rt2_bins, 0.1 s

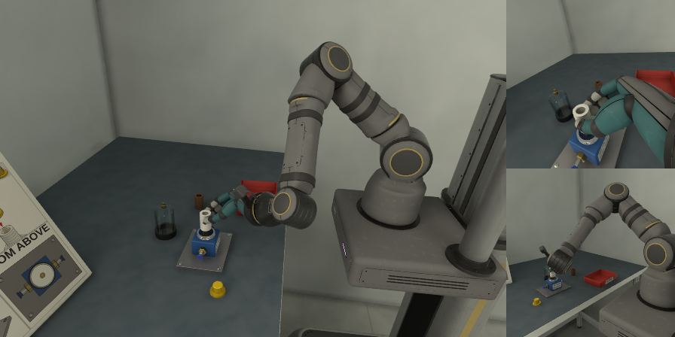R 483 124 949, 81 9 -57, 11 -99 0, 18, tips 14 23 104, 18 54 105, 3 53 105. Base. Camera 362 699 1371, 5 -89 -46, -100 -8 5

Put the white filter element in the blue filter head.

0 128 128 126 128 128 128 246 128 128 128 128 128 128 128 128 128 128 128 128
